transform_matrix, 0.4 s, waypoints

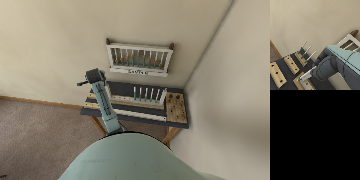R 669 154 1057, 7 1 -100, 100 5 7, 0, tips 19 43 149, 22 66 151, 8 54 76, -13 51 67. Base. Head -9 53. Camera 103 -12 1687, 60 -10 -79, -16 -99 0
matrix: -0.050 0.997 0.066 0.669 0.999 0.050 0.006 0.154 0.002 0.066 -0.998 1.057; gripper: 0.000; thumb: 0.019 0.043 0.149; index: 0.022 0.066 0.151; middle: 0.008 0.054 0.076; ring: -0.013 0.051 0.067
base: 0.000 0.000 0.000
head: -0.160 0.918

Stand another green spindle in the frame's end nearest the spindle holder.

matrix: -0.050 0.997 0.056 0.660 0.999 0.050 0.001 0.101 -0.002 0.056 -0.998 1.055; thumb: 0.021 0.053 0.146; index: 0.024 0.056 0.146; ring: -0.013 0.051 0.068
head: -0.159 0.918
